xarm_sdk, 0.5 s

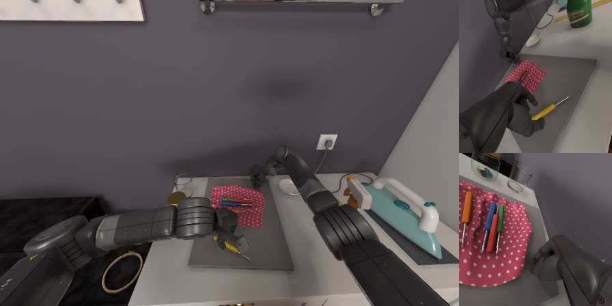R 688 -100 247, 0 0 -100, 51 86 0, 0, tips 14 40 124, 18 51 125, 7 44 68, -10 42 60, -22 41 54. L 403 23 279, -2 2 -100, -87 48 3, 16, tips 15 -25 124, 15 -69 125, 6 -43 74, -10 -40 66, -21 -39 60. Base. Camera 123 4 743, 87 4 -49, 4 -100 0
right.set_servo_cartesian([687.9, -100.3, 246.7, -179.9, 0.2, 149.3])
right.set_gripper_position(0)
right.move_thumb(14.2, 39.7, 124.1)
right.move_index(17.8, 51.1, 125.5)
right.move_middle(6.5, 43.9, 67.6)
right.move_ring(-9.9, 41.6, 60.0)
right.move_little(-21.7, 40.5, 54.4)
left.set_servo_cartesian([402.7, 23.3, 279.4, 178.3, 0.4, -119.0])
left.set_gripper_position(143)
left.move_thumb(15.4, -24.7, 124.2)
left.move_index(15.4, -68.6, 125.1)
left.move_middle(6.2, -43.1, 74.2)
left.move_ring(-9.6, -39.9, 66.2)
left.move_little(-20.9, -38.8, 59.6)
base.move(0.0, 0.0, 0.0)

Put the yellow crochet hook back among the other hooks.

right.set_servo_cartesian([688.2, -100.0, 246.8, -179.9, 0.2, 149.3])
right.set_gripper_position(2)
right.move_thumb(14.6, 42.9, 123.1)
right.move_index(17.4, 48.1, 124.5)
right.move_middle(6.5, 44.0, 67.5)
right.move_ring(-10.0, 41.9, 59.5)
right.move_little(-21.3, 40.6, 54.5)
left.set_servo_cartesian([405.4, 21.3, 259.4, 177.7, -0.1, -119.7])
left.set_gripper_position(144)
left.move_thumb(15.5, -24.5, 124.3)
left.move_index(15.4, -68.1, 125.0)
left.move_middle(6.1, -43.2, 74.4)
left.move_ring(-9.7, -40.4, 65.3)
left.move_little(-20.7, -38.7, 59.7)
